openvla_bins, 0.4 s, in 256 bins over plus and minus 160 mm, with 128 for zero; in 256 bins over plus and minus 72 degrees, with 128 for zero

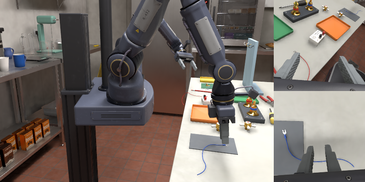R 282 151 786, 13 96 26, -15 28 -95, 22. L 317 -141 1472, 24 73 -64, -91 -6 -41, 76. Base. Camera 453, 0 -96 -29

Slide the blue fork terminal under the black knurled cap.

139 124 167 133 117 146 50 159 163 89 128 156 127 176 128 128 128
